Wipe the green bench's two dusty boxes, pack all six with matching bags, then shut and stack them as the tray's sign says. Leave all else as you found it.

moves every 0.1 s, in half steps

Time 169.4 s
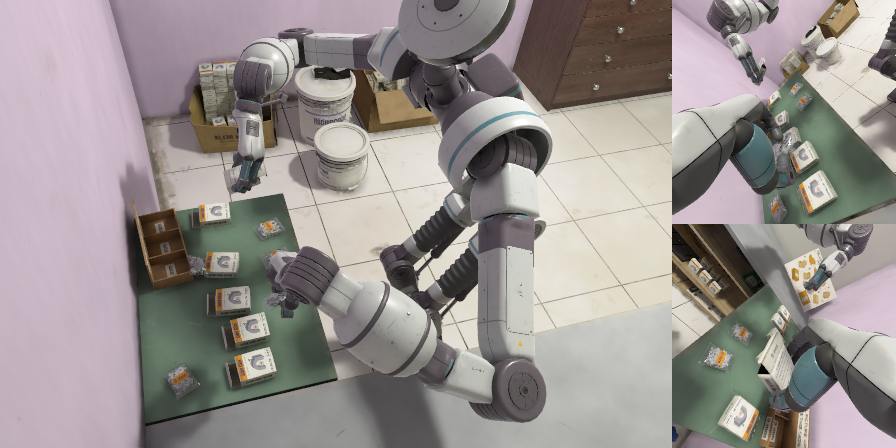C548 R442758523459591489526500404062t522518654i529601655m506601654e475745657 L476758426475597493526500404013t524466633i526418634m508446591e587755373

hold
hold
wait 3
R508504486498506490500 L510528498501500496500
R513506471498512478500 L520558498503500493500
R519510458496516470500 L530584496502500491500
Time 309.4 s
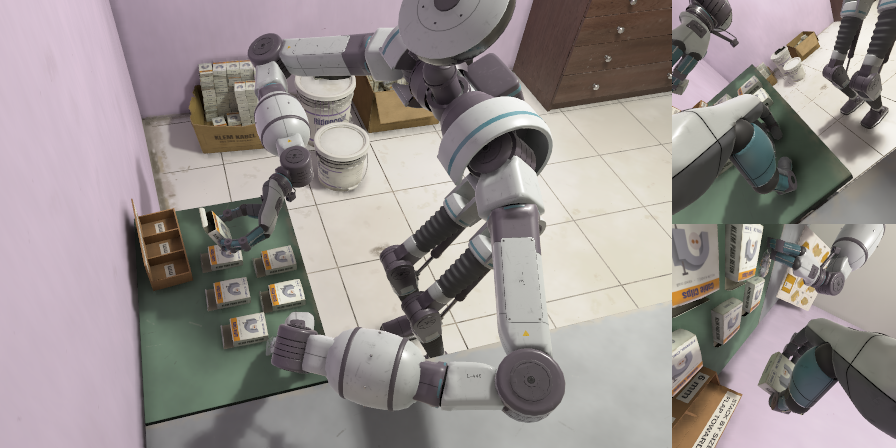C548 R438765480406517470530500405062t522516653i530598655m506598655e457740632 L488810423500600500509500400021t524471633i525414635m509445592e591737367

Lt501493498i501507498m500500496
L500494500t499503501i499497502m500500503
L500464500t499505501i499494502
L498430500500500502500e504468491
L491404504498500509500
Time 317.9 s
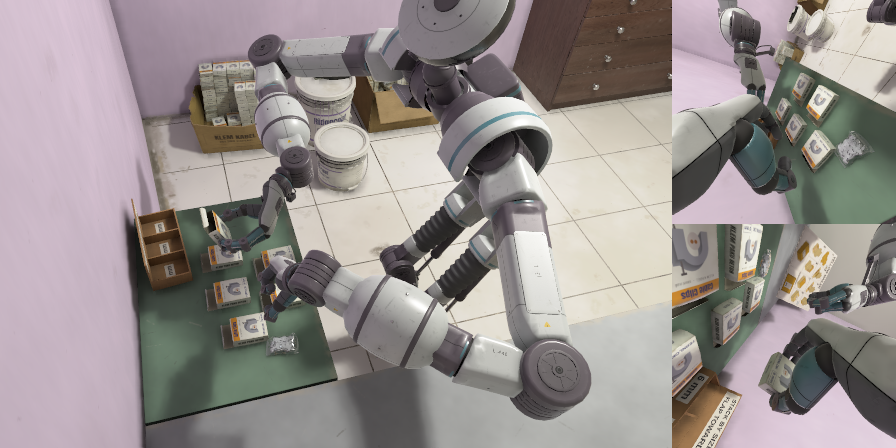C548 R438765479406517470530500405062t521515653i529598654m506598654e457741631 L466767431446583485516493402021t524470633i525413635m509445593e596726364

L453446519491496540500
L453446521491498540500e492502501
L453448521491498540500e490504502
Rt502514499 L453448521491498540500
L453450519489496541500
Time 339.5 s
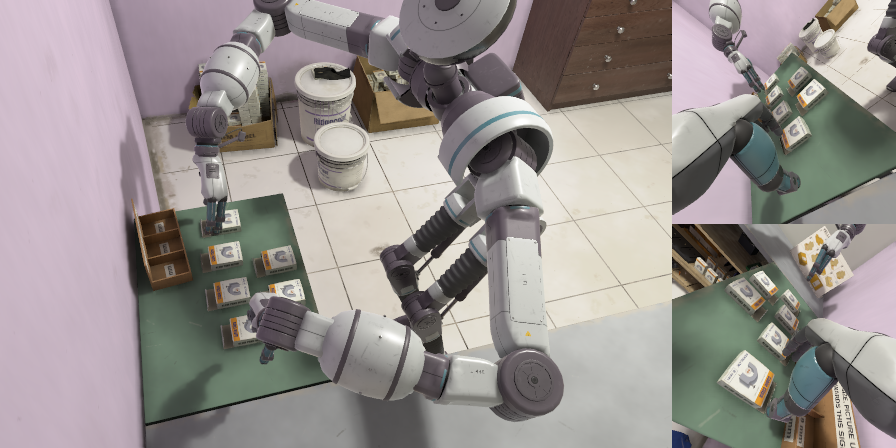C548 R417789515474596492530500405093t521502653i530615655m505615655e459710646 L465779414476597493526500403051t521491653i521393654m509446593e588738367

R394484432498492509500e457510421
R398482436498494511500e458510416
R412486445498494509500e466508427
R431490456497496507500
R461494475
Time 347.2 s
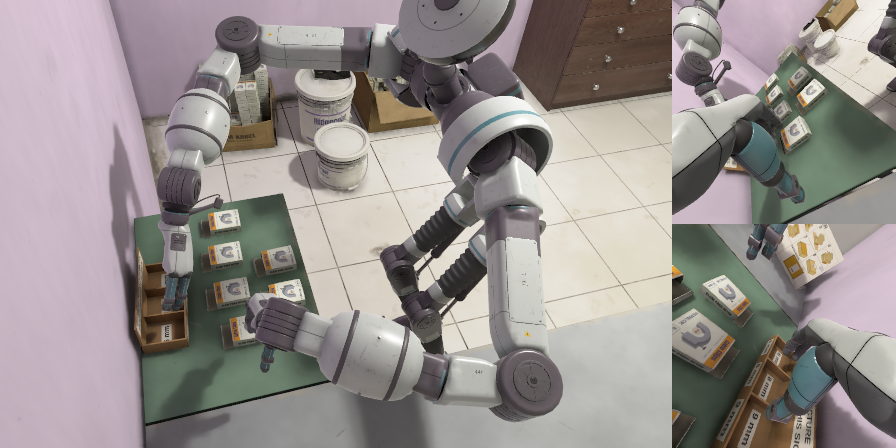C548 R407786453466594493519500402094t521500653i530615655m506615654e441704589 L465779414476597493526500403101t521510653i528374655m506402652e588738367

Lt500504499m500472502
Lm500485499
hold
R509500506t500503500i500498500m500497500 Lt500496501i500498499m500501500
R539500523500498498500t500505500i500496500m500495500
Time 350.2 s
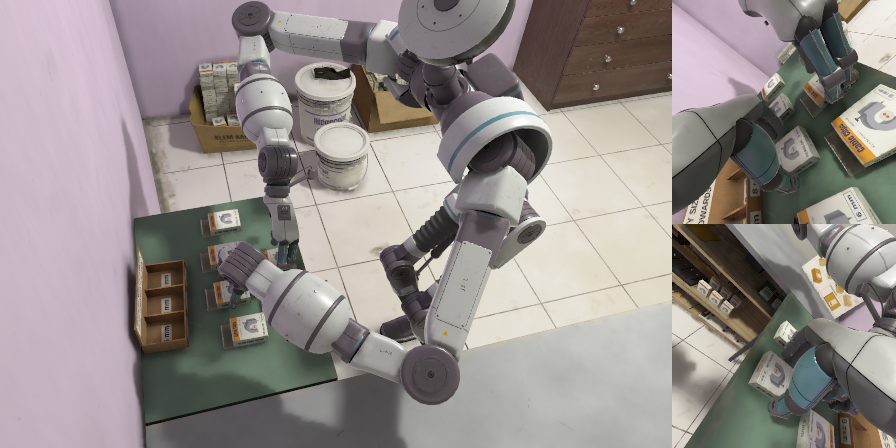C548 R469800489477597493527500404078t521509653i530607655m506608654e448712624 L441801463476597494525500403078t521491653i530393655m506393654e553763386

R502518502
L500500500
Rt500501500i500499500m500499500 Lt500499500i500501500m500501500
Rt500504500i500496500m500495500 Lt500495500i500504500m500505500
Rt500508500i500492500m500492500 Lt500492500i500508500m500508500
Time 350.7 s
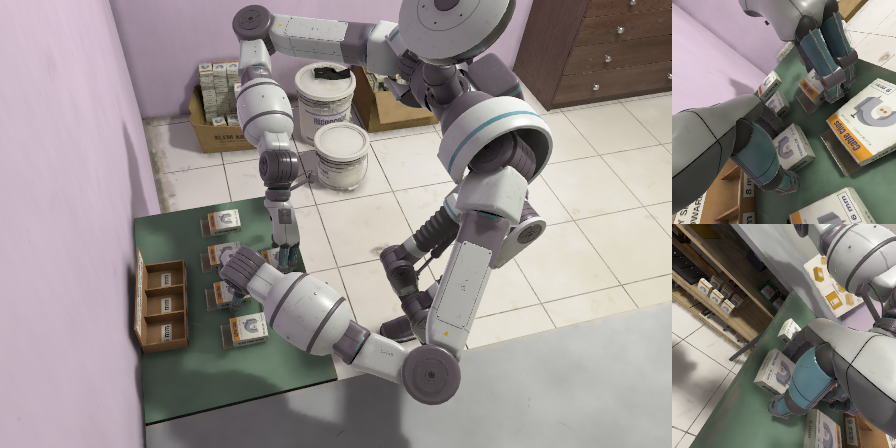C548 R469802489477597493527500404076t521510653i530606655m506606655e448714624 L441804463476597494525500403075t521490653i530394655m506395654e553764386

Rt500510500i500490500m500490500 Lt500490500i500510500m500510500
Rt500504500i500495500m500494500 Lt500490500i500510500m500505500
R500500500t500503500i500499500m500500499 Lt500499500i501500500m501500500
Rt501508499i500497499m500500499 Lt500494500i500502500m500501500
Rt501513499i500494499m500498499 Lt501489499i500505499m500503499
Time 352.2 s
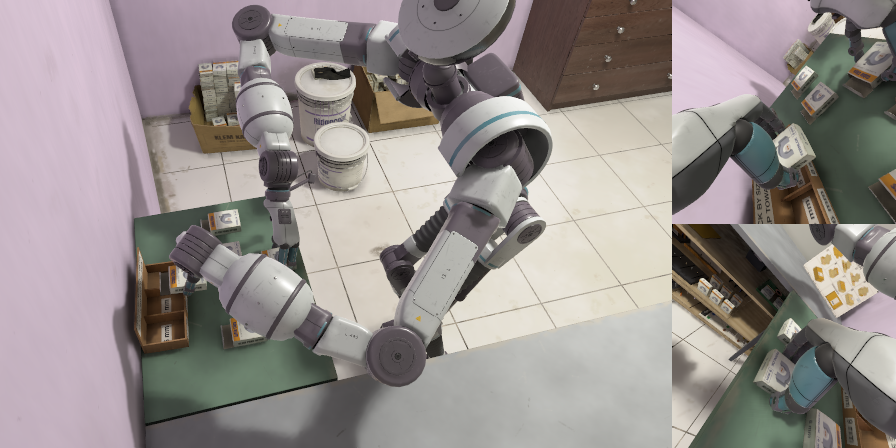C548 R469802489477597493527500404062t521516653i530599655m506599655e448714624 L415779456470595494521500402062t522484653i530401654m506401654e532753391

L425456480497502507500
L453472487
L480488493498500502500
hold
hold
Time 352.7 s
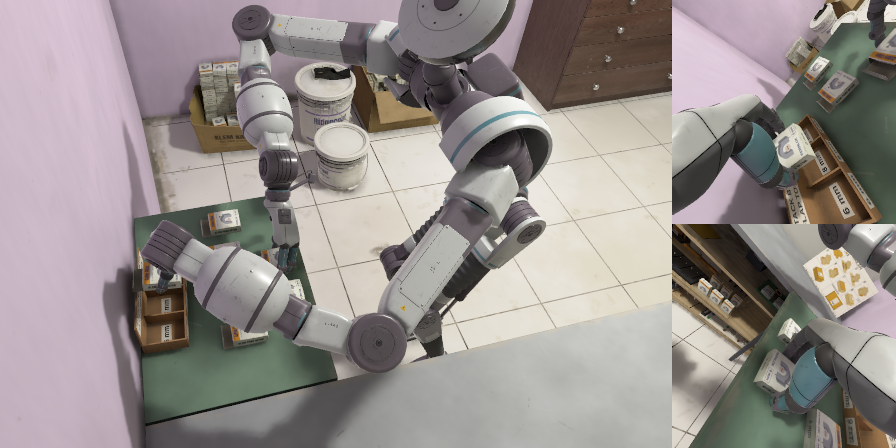C548 R469802489477597493527500404062t521516653i530599655m506599655e448714624 L404773453467594493520500402062t522484653i530401654m506401654e524750395

R498468500 L496516501500502498500
R490436500 L488536500501504494500
R457428500 L486548499502502491500
R425444502500502502500e503438514 L485548495502500491500
R400458500499504504500e504448509 L485550497502500489500
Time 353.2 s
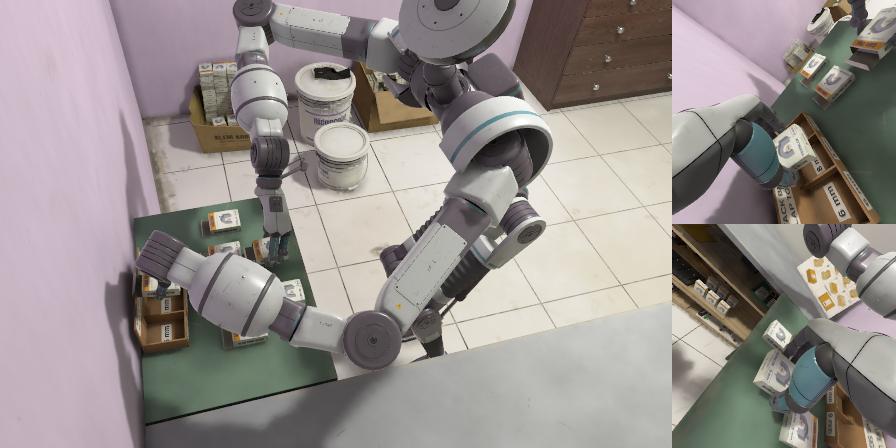C548 R461790490476597493527500404062t521516653i530599655m506599655e449704626 L402781453471596495518500402062t522484653i530401654m506401654e522752398

R394464502499504504500e504458509 L487554498502500489500
R392470502499504504500e503470506 L492552500e494510511
R392470502499504504500e503478504 L498550500500500498500
R392466502499504506500e502482500 L498536498
R395470503e499488496 L500534498
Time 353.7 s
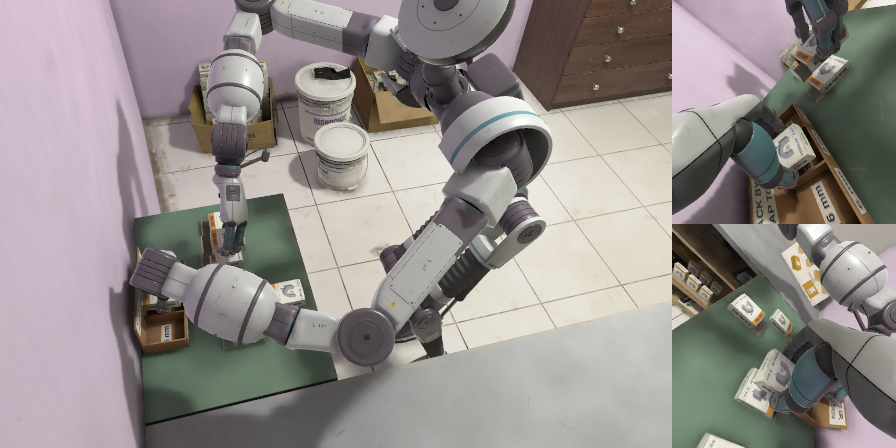C548 R434782490472596493524500403062t521516653i530599655m506599655e449697627 L400793453476597496518500402062t522484653i530401654m506401654e520755402

R392470502499504504500e499490496 L491518498
R392472502499504504500e496498491 L487510498
R392468502499504506500e496498491 L487498498
R397474503499504506500e493506483 Lt500490499i500506500m500504500
R407470501e495500487 Lt500496500i500502500m500501500
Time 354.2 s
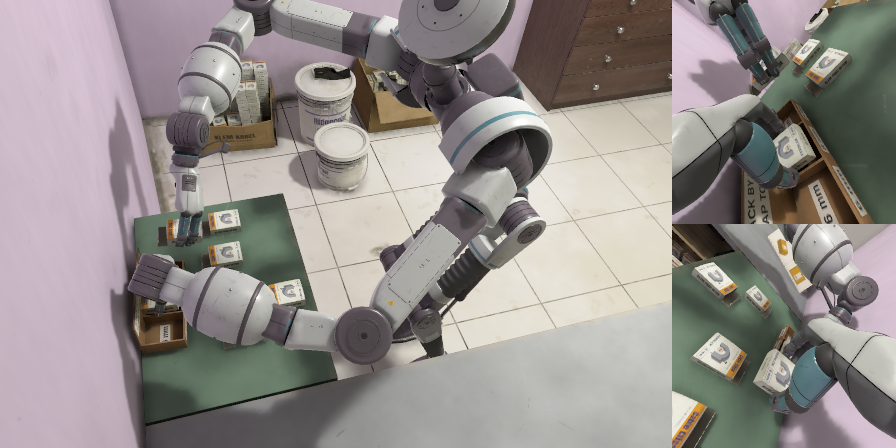C548 R407774491468595493521500402062t521516653i530599655m506599655e449696624 L398796453476597496518500402062t522484653i530402654m506401654e519756403

R423476500499502504500 Lt500501500i500499500m500499500
R455488500
R484498501 Li500499500m500499500
Lt500501500i500499500m500499500
Lt500502500i500497500m500497500
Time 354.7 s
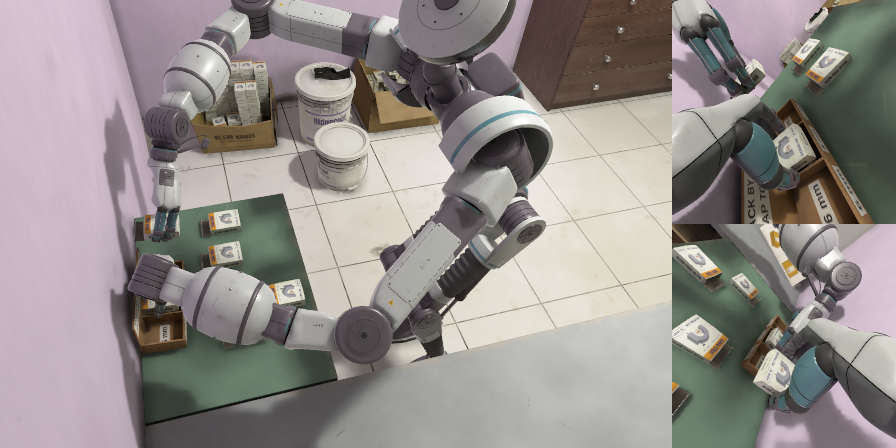C548 R396771491467594493520500402062t521516653i530599655m506599655e448697622 L398796453476597496518500402066t522486653i530400654m506399655e519755403

L500500500t500505500i500494500m500495500
R500500500 Lt500503500i500495500m500496500
Li500498500
hold
hold
Lt500499500
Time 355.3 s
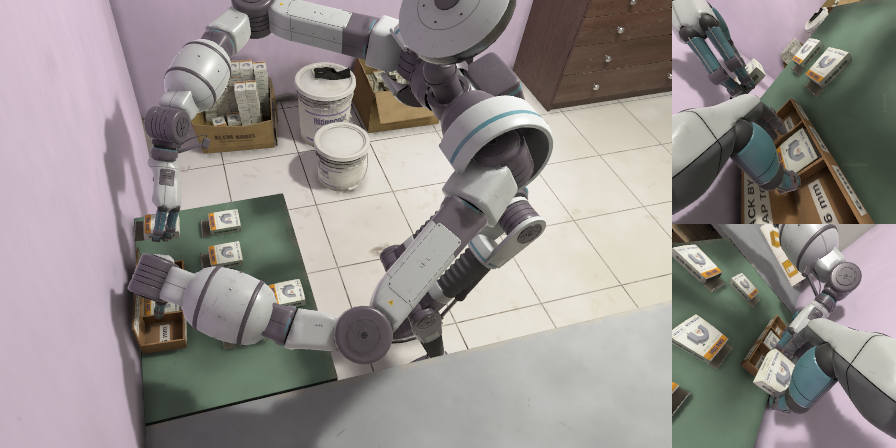C548 R396771491467594493520500402062t521516653i530599655m506599655e448697622 L398796452476597495518500402075t522490653i530395654m506395654e519755403

hold
L507490497t500502500i500498500m500498500
L529468491
R503500485 L559454481500498500500
R511498451500502500500 L598468469500496500500
R517498417e478488429 L627490462
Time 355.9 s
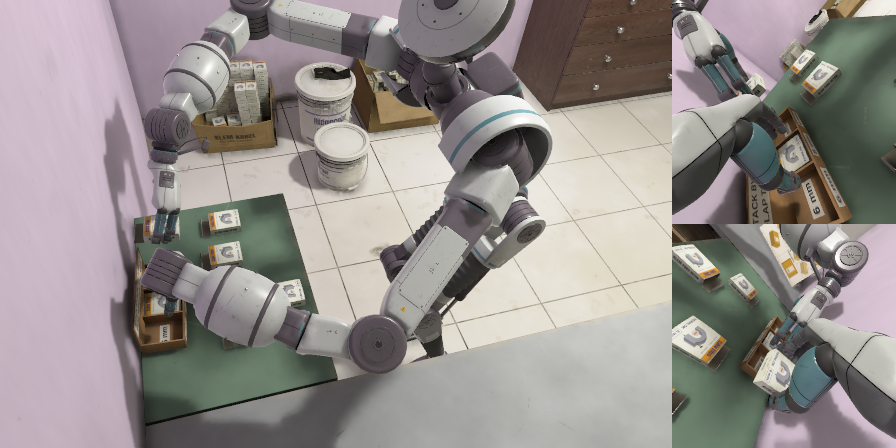C548 R397771487467594493520499402062t521516653i530598655m506599655e447697619 L409789450476597495519499402078t522491654i530393654m506393654e528755395

R517498405500502502500e479482421 L638502456502496500500
R514500422 L638502456
R506496458 L639500458502496498500e634482434
R502500491500502500500 L631502463e629474441
L612500469500498498500
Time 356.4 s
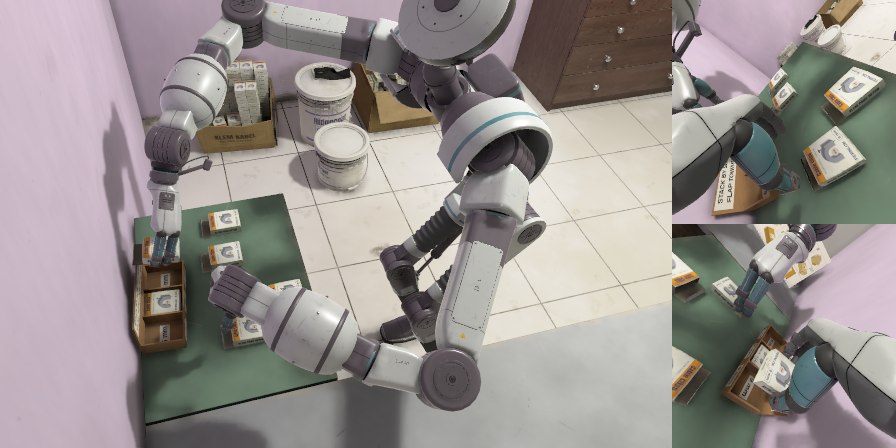C548 R400771472466594494518500402062t521516653i530599655m506599655e443694606 L444789439475597494523500403078t522491654i530393654m506393654e561753377

L583502476502498498500
L544504486
hold
hold
L498500502
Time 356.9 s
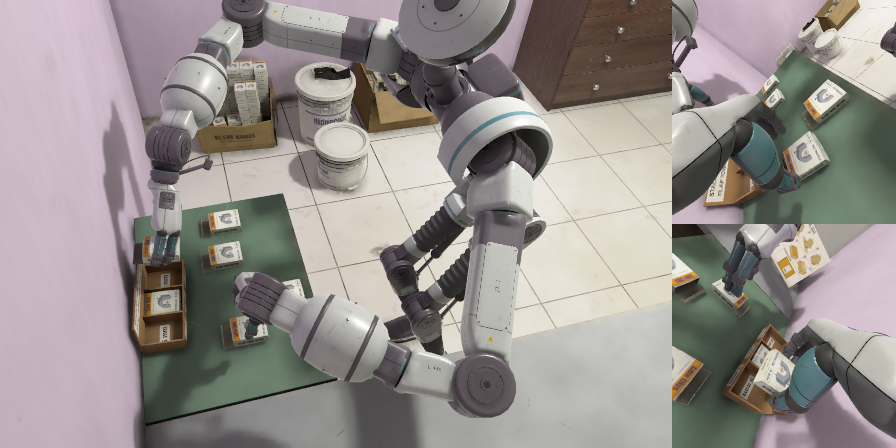C548 R400771472466594494518500402062t521516653i530599655m506599655e444694606 L455789436476597494524500403078t522491654i530393654m506393654e573751373

hold
hold
hold
hold
R500498500 L500500500
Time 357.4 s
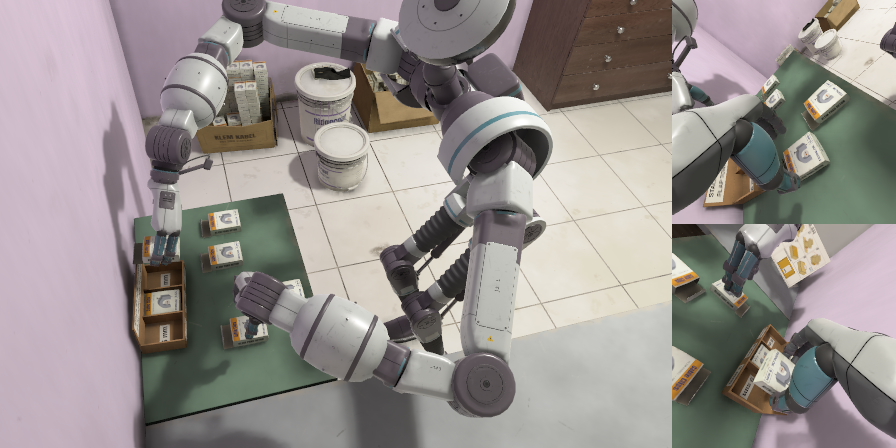C548 R400771472466594494518500402062t521516653i530599655m506599655e444694606 L455789436476597495523500403078t522491654i530393654m506393654e573751373

hold
hold
hold
R498518498501500496500 L500532500
R493536497500500492500 L500564500
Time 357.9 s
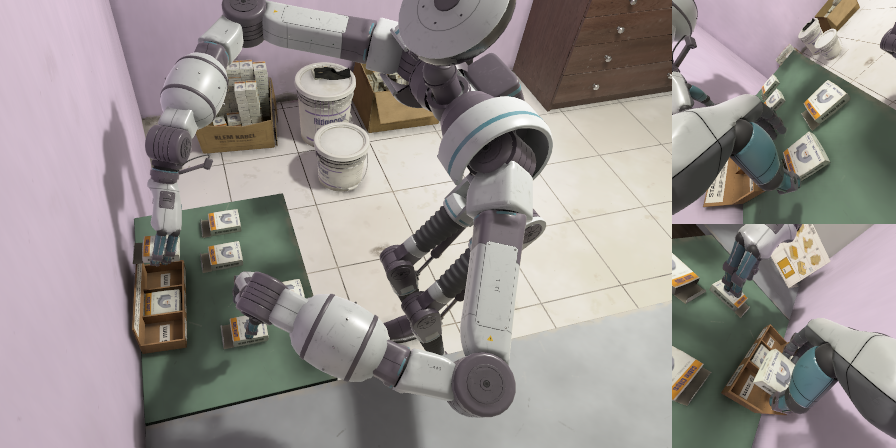C548 R400771472467594494518500402062t521516653i530599655m506599655e443695606 L455791436476597494524500403078t522491654i530393654m506393654e573751374

R489550496502500489500 L500578500
R485548495502500489500 L498562498t500499500i500502500m500502500
R487550496502500491500e497530482 L502536500t500495500i500506500m500505500
R490554500500500492500e497532484 Lt500492500i500509500m500508500
R492548500 Lt499490500i500511500m500510500
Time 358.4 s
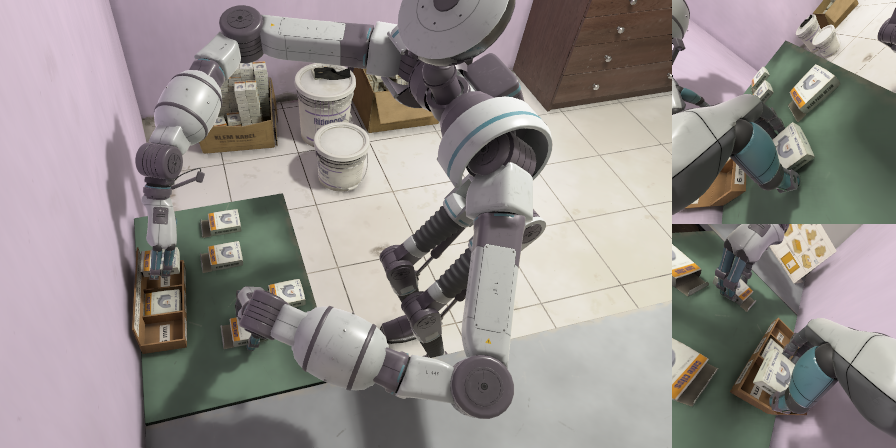C548 R397784471475597495518500402062t521516653i530598655m506599655e442704602 L455803436476597495523500403069t522487654i530398654m506398655e574756375

R496546501 L500500502t499490500i500505500m500505500
R498538498 Lt500499500i500501500m500499500
R498532500 Lt501494499i500503499m500500499
R493518497 Lt501489499i500507499m500503499
R487508498 Lt501488499m500504499
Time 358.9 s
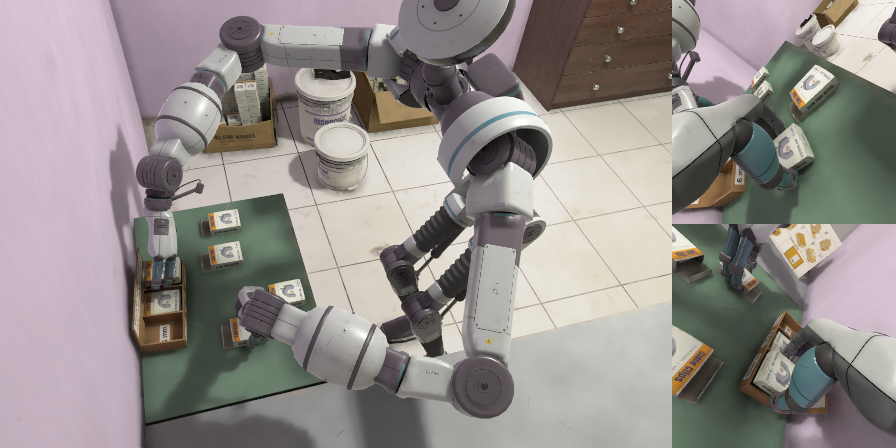C548 R396793471476597495518499402062t521516653i530599655m506599655e442710600 L455803436476597494523500403064t522485653i530401654m506400654e574756375

R489502498 Lt501487499i500510500m500506500
Rt500510499i499494499m501496499 Lt501487499
Rt500503500i500498500m500499500 Lm500506499
Rt500499500i500501500m500501500
hold
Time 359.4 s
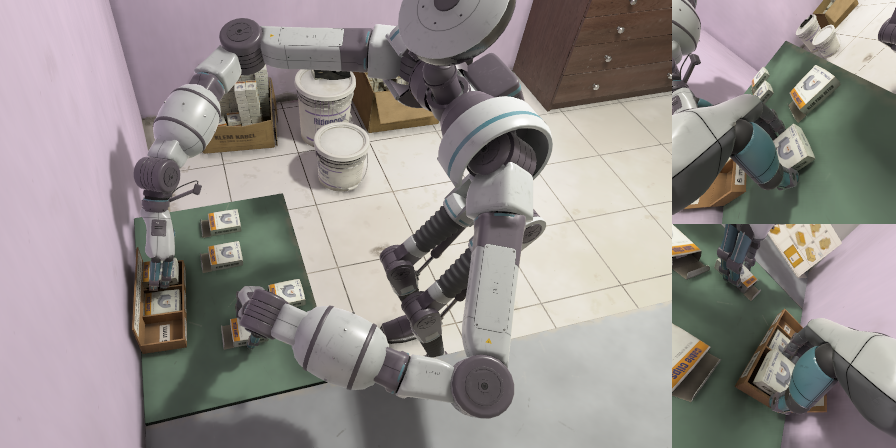C548 R395794471476597495518499402064t521515653i530599655m506600655e442711599 L455803436476597495523500403062t522485653i530402655m506402654e574756375

Ri500501500m500501500
Rt500499500i500501500m500501500
Rt500497500i500503500m500503500
Rt500495500i500506500m500505500
Rt500497500i500504500
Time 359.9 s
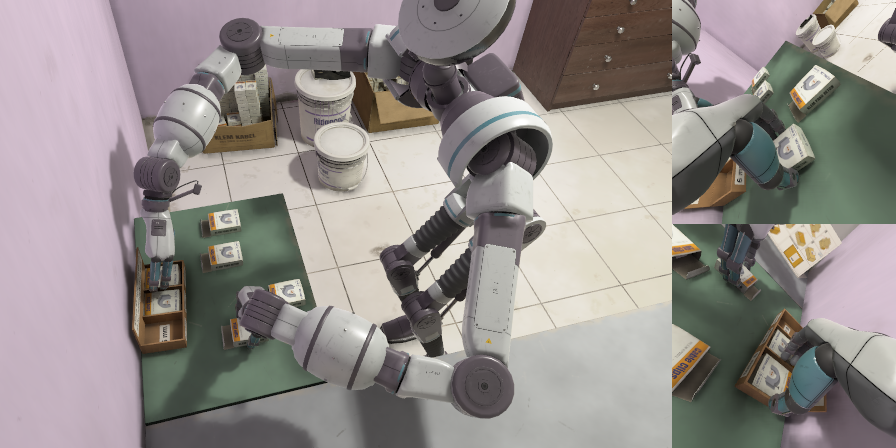C548 R395794471476597495518499402070t521512653i530602655m506603655e442711599 L455803436476597495524500403062t522485653i530403655m506402654e574756375

Rm500502500
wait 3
Rt500501500
R498502500 L498502500
hold
hold
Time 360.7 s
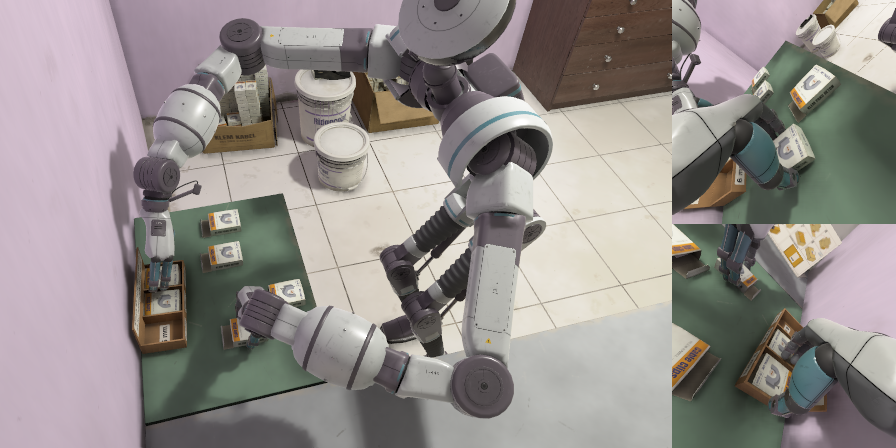C548 R395794471476597495518499402074t521511653i530605655m506606655e442711599 L455803436476597495523500403062t522485653i530403655m506402654e574756375

hold
hold
R514476508t500498500i500502500m500502500e500476512 L498468498
R532456516500498500500e504460532 L490436500
R557456534500496500500e507458550 L461420499499500504500
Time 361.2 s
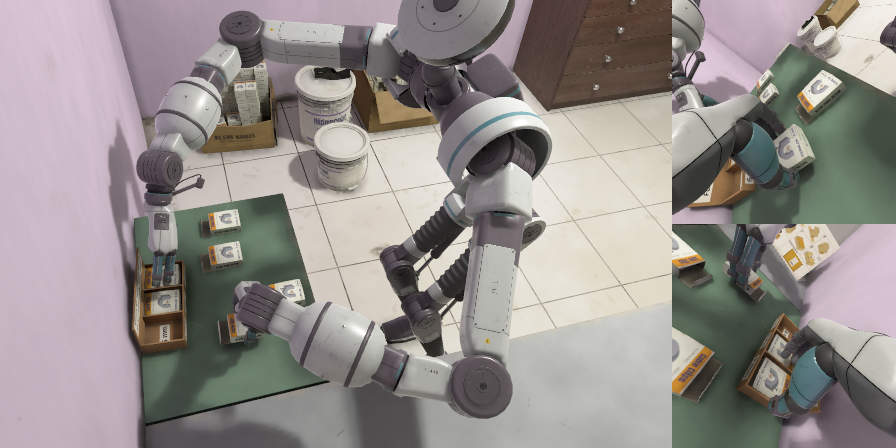C548 R397789472476597495518499402077t521510653i530607655m506607655e442707602 L454798436476597495524500403062t522485653i530403655m506402654e573754375

R582484548502494498500e511474561 L433434500499502504500
R592498554502494498500e515478568 L408446497499504504500
R591502552500494498500e519480568 L400452496497504507500e409492525
R593502552500494498500e521482567 L398456497497504507500e411488527
R593498552500494498500e520486563 L400454496497502507500
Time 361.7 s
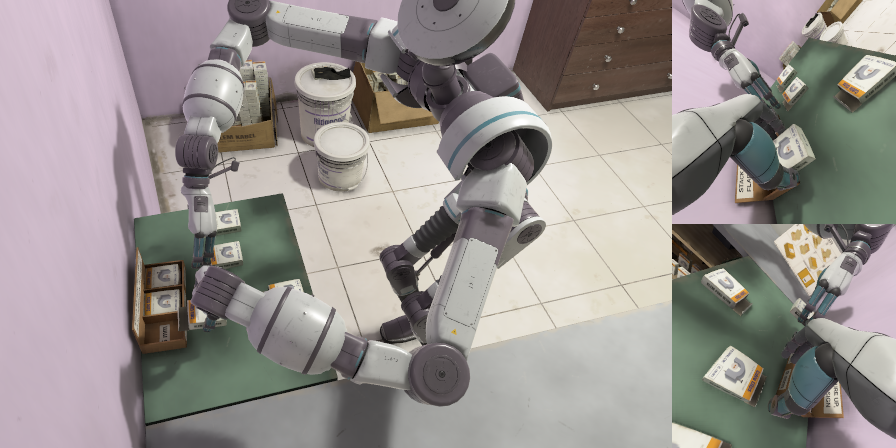C548 R421787486476597494524500403078t521509653i530607655m506607655e446701619 L430783435471596495520500402062t522485653i530403655m506402654e553752380

R584500547e518492552 L402456496497502507500
R566500538502496500500e516494540 L402456496498502509500
R538498519e510496522 L410458497498502509500
R516502507500498498500e504502509 L428470497
L459484498498502502500
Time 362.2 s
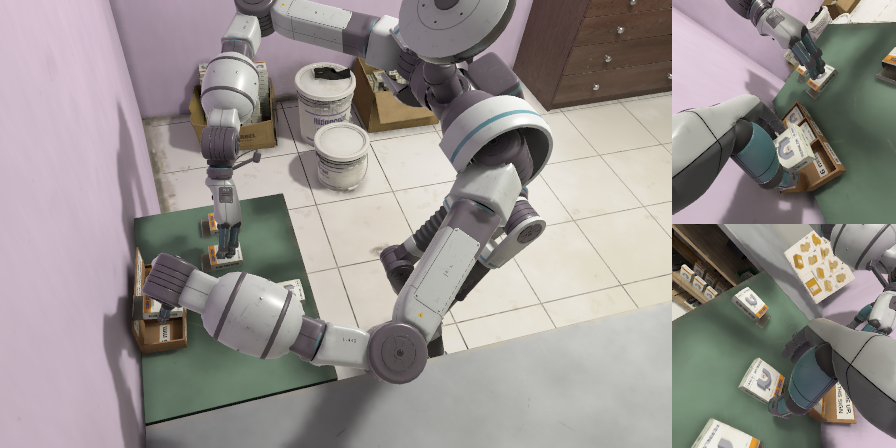C548 R433787493476597493526500403078t521509653i530607655m506607655e450699628 L408773434467594494519500402062t522485653i530403655m506402654e533747388

hold
hold
hold
R500500500
hold
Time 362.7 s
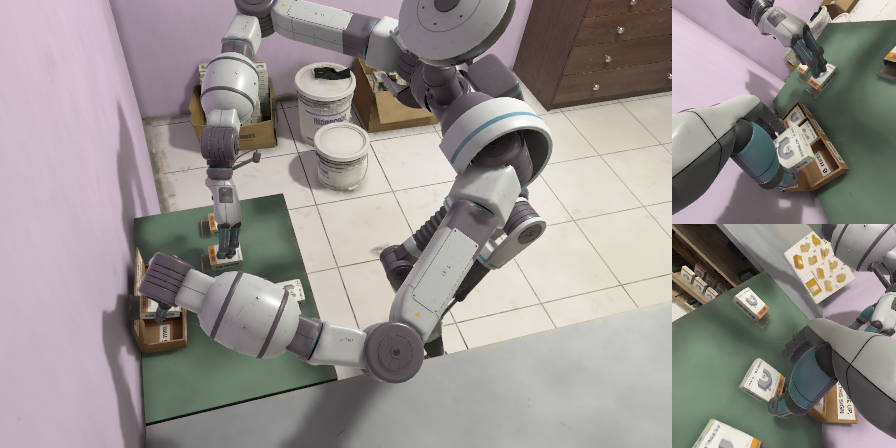C548 R433787493477597493526499403078t521509653i530607655m506607655e450699628 L407772434467594494518500402062t522485653i530403655m506402654e531748389

hold
R498500500
R498500500
hold
hold
hold
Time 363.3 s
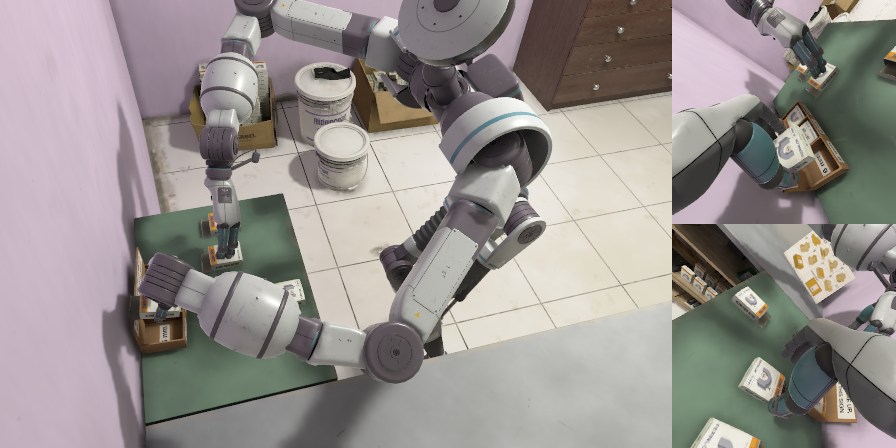C548 R432787493477597493526499403078t521509653i530607655m506607655e450699628 L407773434467594494518500402062t522485653i530403655m506402654e531748389

R500534500 L494518499502500498500
R500566500 L487534498501500494500
R500580500e493532485 L483548497502500489500
R498562500t500502500m500498500e495522487 L481548497502500489500
R500534500t500505500i500497500m500495500e499516494 L485550497500498490500
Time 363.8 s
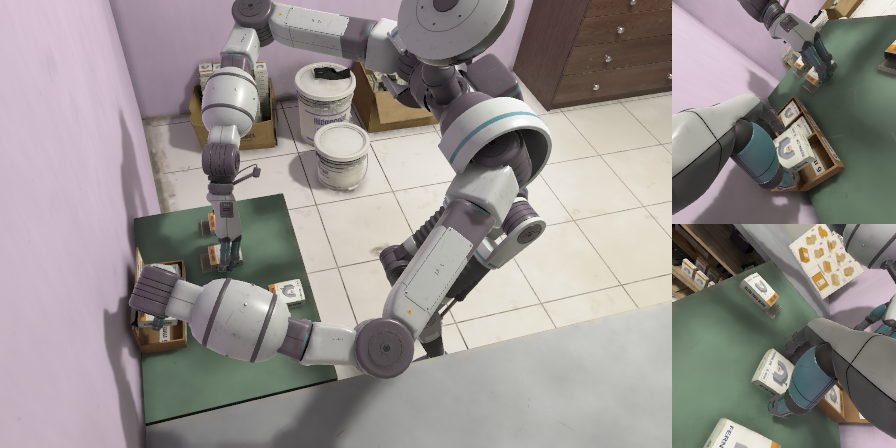C548 R432801493477597493526500403076t521510653i530607655m506606655e448705625 L404782433473596495518500402062t522485653i530403655m506402654e527749392

Rt500509500i500493500m500491500e500508498 L489552498500498492500
R500500500t500511500i500490500m500490500 L494552499
Rt500509500i500490500m500494500 L498552500500500498500
Rt500501500i500501499m500499499 L498540500
Rt501506499i500499499m500498498 L498532500
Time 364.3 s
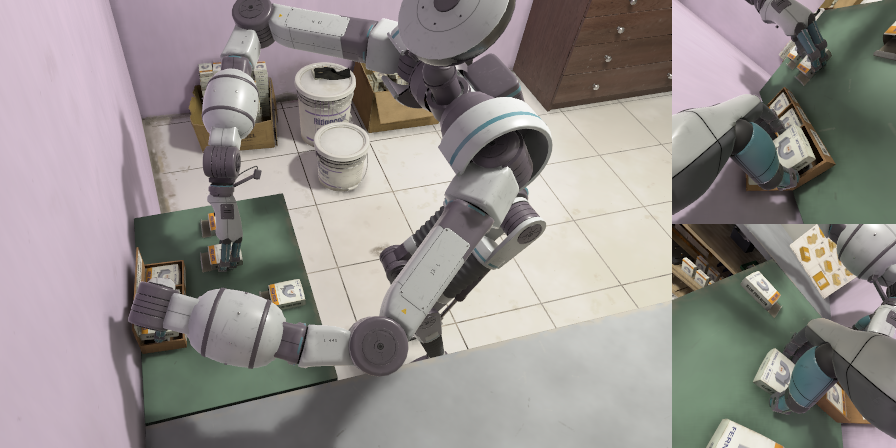C548 R432802492477597493526499403064t521515654i530600655m505600655e448706625 L403793433476597495518500402062t522485653i530403655m506402654e525753396

Rt501512499i500496499m500497499 L491518498
Rt501512499i499494500m500496499 L487508496
Rt500513499i499492500m500493500 L489500498t501486499i499509499m501504500
Ri500491500 L496500499500500500500t501489499i499507499m500503500
Rm501493499 L498500500t500497500i500502500m500501500
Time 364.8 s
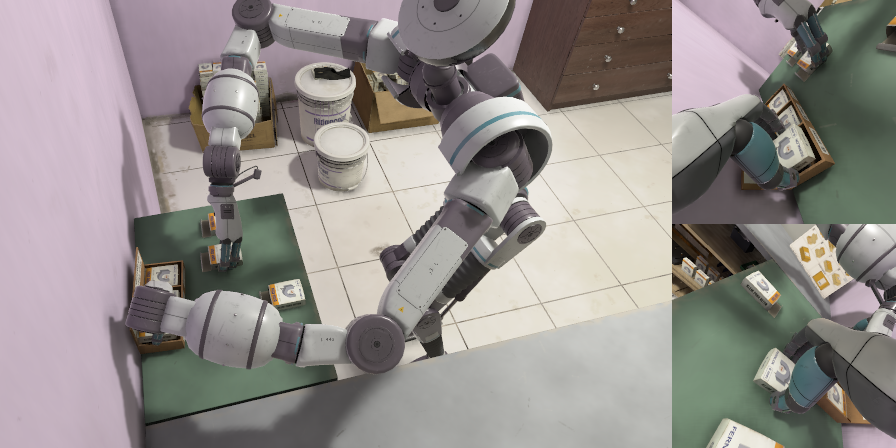C548 R432802493477597493526499403062t521517653i530600655m505600655e448706625 L401796433476597495518500402062t522485653i530402655m506402655e524754397

Lt500501500i501500500m500500499
Li500499500m500499500
Lt500501500i500499500m500499500
Li500499500m500499500
Lt500502500i500497500m500497500
Lt500504500i500492500m500495500
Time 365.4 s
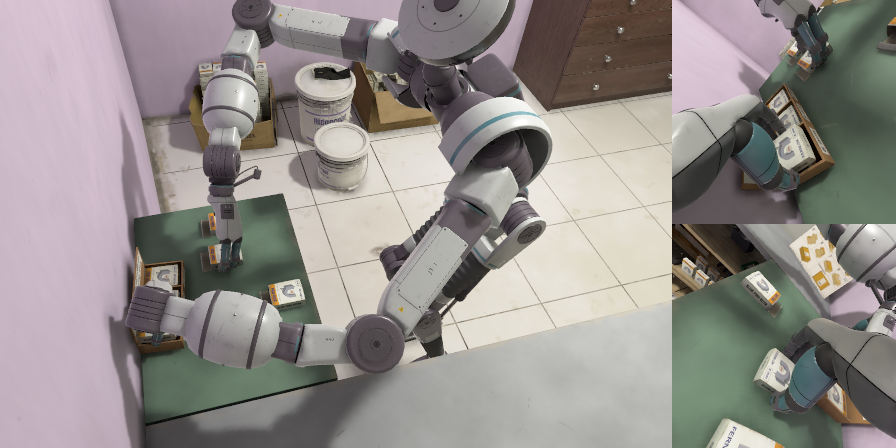C548 R432802493477597493526499403062t521517653i530599655m506599655e448706625 L401796433476597495518500402068t522488653i530400655m506399654e524754398

Li500493500
Lt500501500i500497500
Lt500499500
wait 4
R502500500
hold
hold
hold
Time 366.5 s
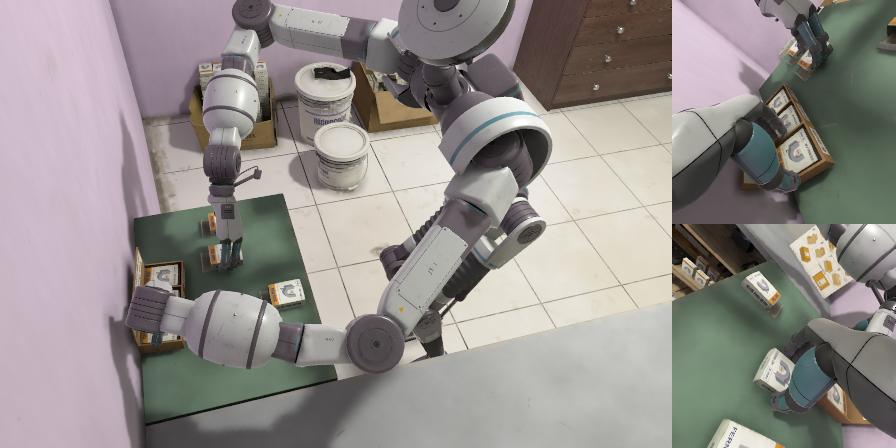C548 R433802493477597493526499403062t521517653i530599655m506599655e448706625 L401796433476597495519500402074t522490653i530394655m506395654e524754398

L517476505t500502500i499499500m500497500
L537456513
L568458524500498500500m500498500e553496459
L590484536e573506454
L603498540502496500500
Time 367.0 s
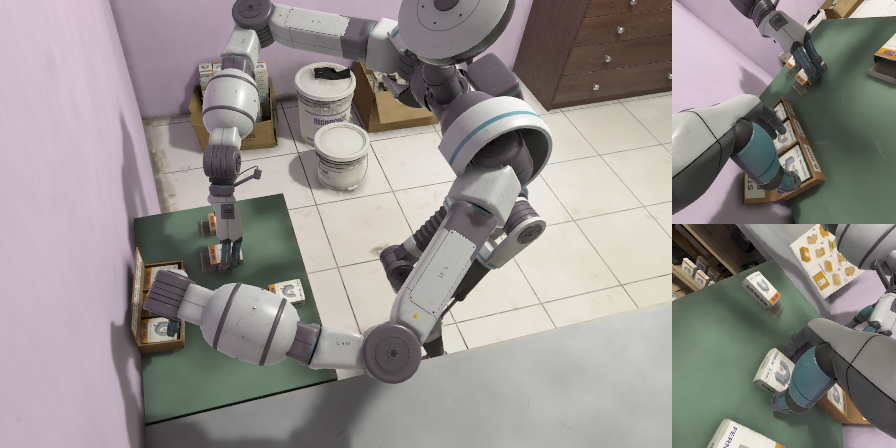C548 R433802493477597493526499403062t521517653i530599655m506599655e448706625 L413789438476597494520499402078t522491653i529393655m506393654e534753390

R500500500 L605502539
L605502539502498500500
L605502541502498498500
L605502541502496498500
R500494500 L605500541e577494467
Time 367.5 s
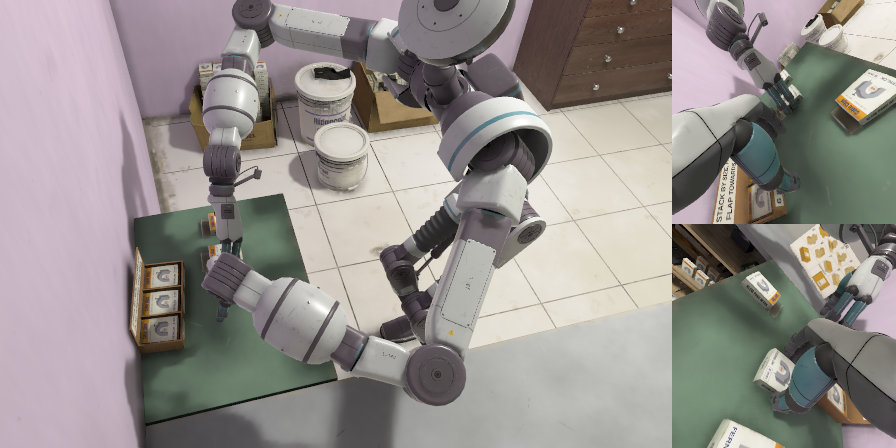C548 R433802493477597493526499403062t521517653i530599655m506599655e448706625 L439789448476597494523499403078t522491653i529393655m506393654e554756381

R499464496 L605502541502498500500e576490469
R496432489 L605500539e574488474
R482426457500502502500 L605502539502498498500e573488476
R468442425501504504500 L603500540502496498500e569484479
R457460402501504506500 L592504534e562484482
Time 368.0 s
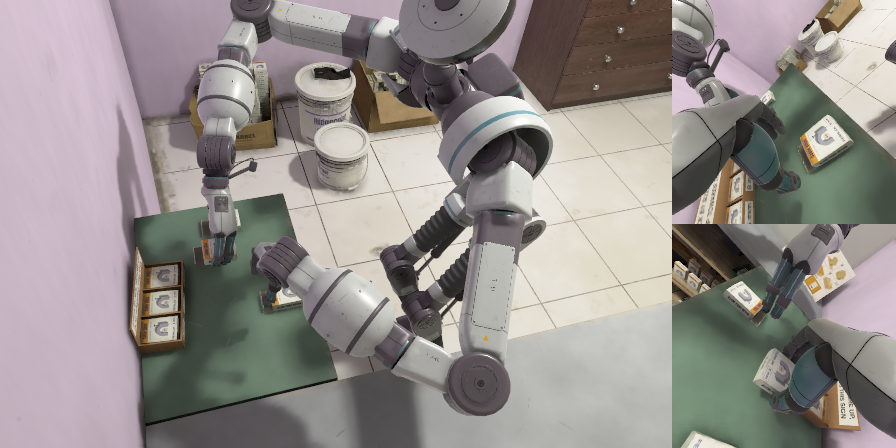C548 R430789485476597493525500403062t521517653i530599655m506599655e447700620 L466789458476597493525499403078t522491653i529393655m506393654e573753374

R452462395499504506500 L572502527
R454464395499506506500 L544502516
R454466397499506506500
R454464395497504507500e488486403
R454466395497504507500e492488402
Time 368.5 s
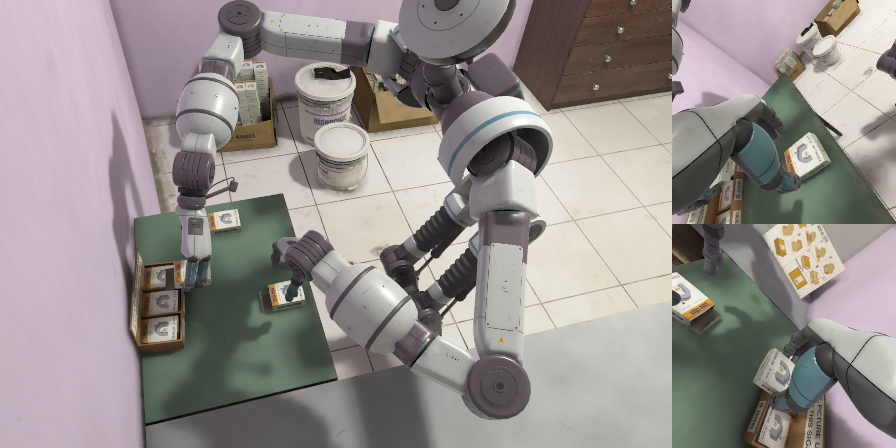C548 R418780459471596494521500402062t521517653i530599655m506599655e442697595 L476789462476597493526500403078t522491653i529393655m506393654e580751372

R454464395497504507500e496490401
R456466398497504507500e500494400
R461468410497504507500
R468474425499504506500
R480486457
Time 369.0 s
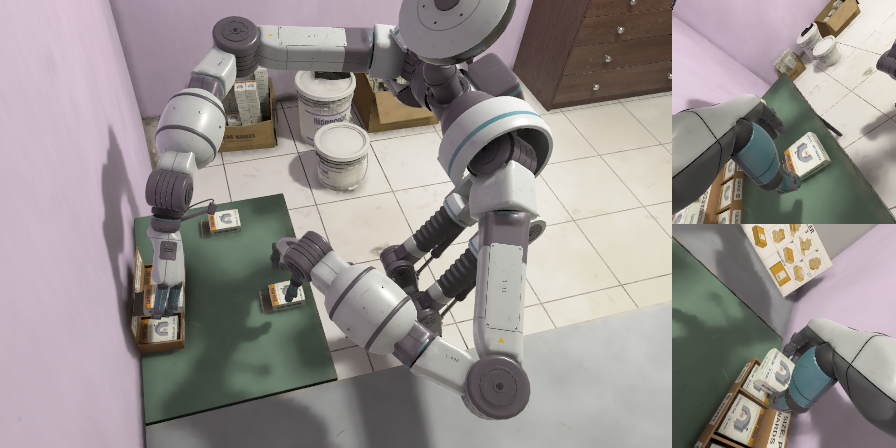C548 R408771435468594494517500402062t521517653i530599655m506599655e442696571 L476789462477597494526500403078t522491653i529393655m506393654e580751372

R491494483
hold
hold
hold
R500502500498500500500
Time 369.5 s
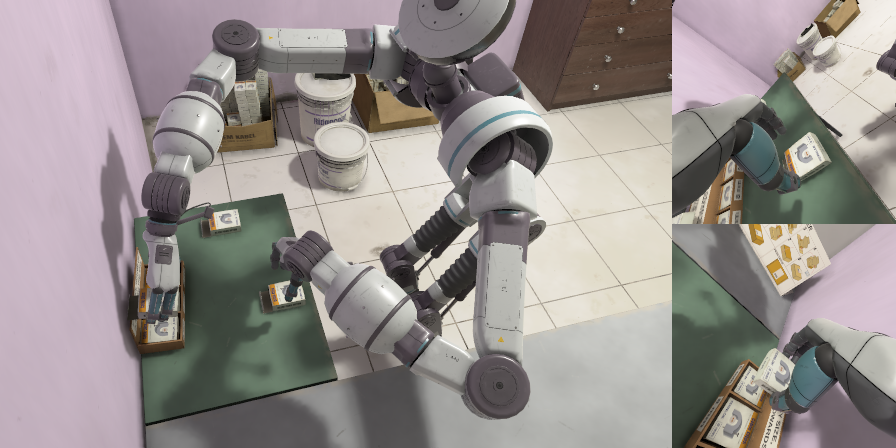C548 R406771433466594494517500401062t521517653i530599655m506599655e442696569 L476789462477597494525500403078t522491653i529393655m506393654e580751372

R498504500 L500506500
R494518501501498496500 L500534502
R487534498503498493500 L500562502
R483548497502498491500 L500574500
R483548495500500490500e501538484 L500562498t500499500m500502500
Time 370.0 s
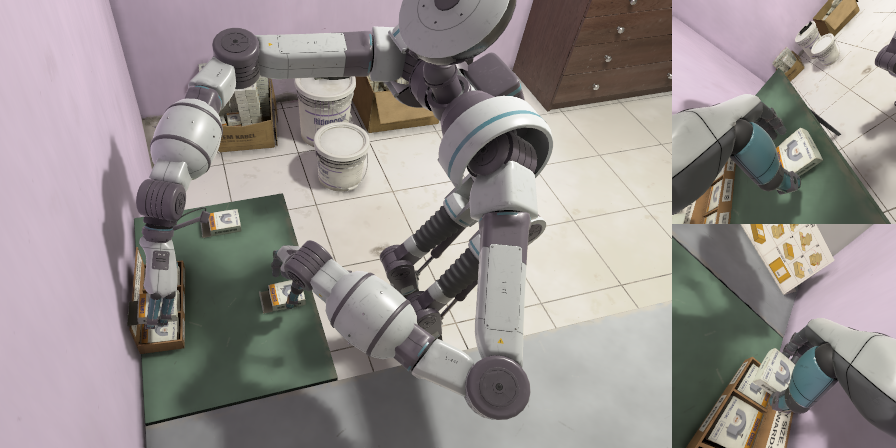C548 R404777432470595495518500402062t521517653i530599655m506599655e442702567 L476799462477597494525500403078t522491653i529393655m506393654e582755374

R487550498500500490500 L500536500t500495500i500503500m500505500
R489552498500500492500 Lt500492500i500507500m500508500
R494550499501500494500 Lt500489500i500510500m500510500
R496546499 Lt499490500i500510500m500505500
R498540500 Lt499501500i501500500m500500499
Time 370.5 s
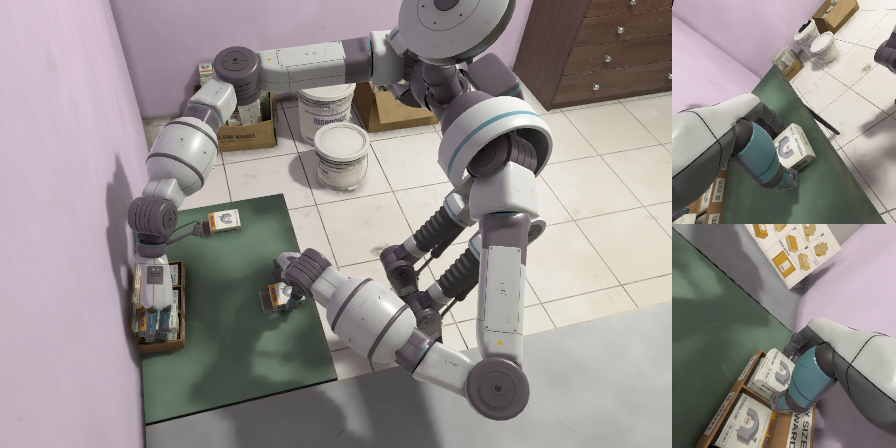C548 R402789432477597495518499402062t521517653i530599655m506599655e443712564 L476804462477597494526500403064t522485654i529401655m506401655e583756374

R498532500500500502500 Lt500496499i500501499m500501499
R492518500 Lt501490499i500504499m500503499
R487508498e500502488 Lt501487499i500507499m500504500
R489504498
Rt501510499i500495499m500496499 Lt501487499i500509499m500507499
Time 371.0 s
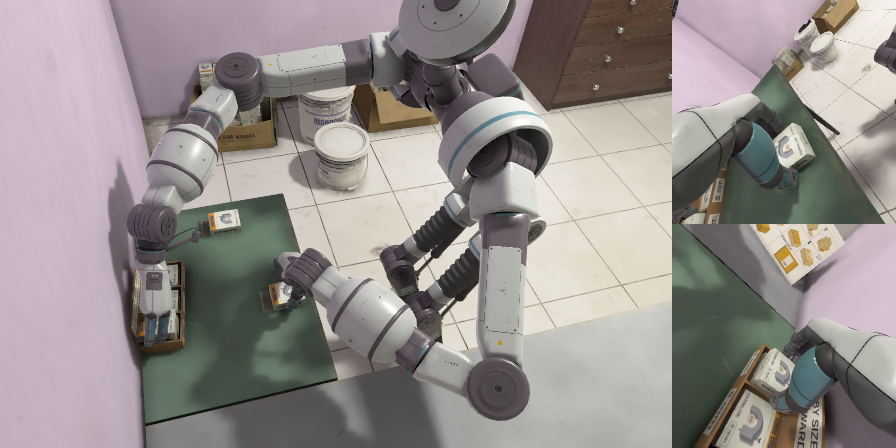C548 R401793432476597495518499402062t522517653i530599655m506599655e443715563 L476804462477597494526500403063t522484653i530401654m506400654e583756374

Rt500503500i500498500m500499500
Rt499500500i500501500m500501500 Li500509499
Rt499500500
Rt499500500i500501500m500501500
Rt500499500i500501500m500501500
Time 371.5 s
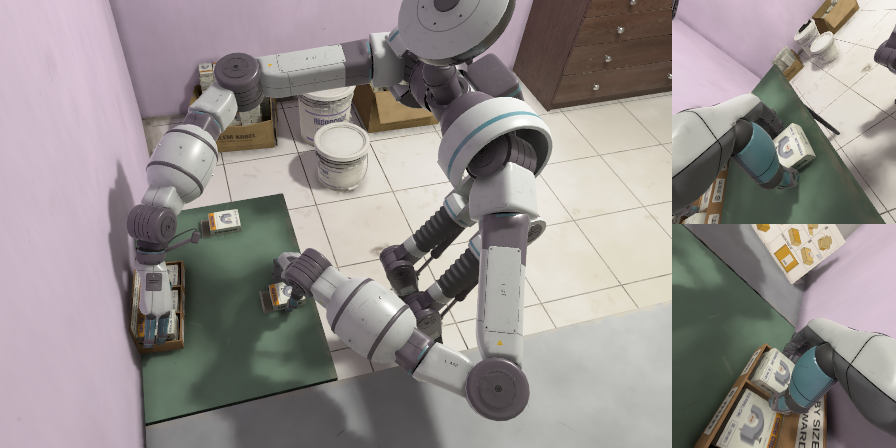C548 R400794432476597495518500402066t522515653i531601655m506601655e443715563 L476804462477597494526500403062t522484653i530401654m506401654e583756374

Rt500497500i500503500m500503500
Rt500495500i500505500m500505500
Rm500504500
Rt500498500i499502500m500502500
R500500500i499500500
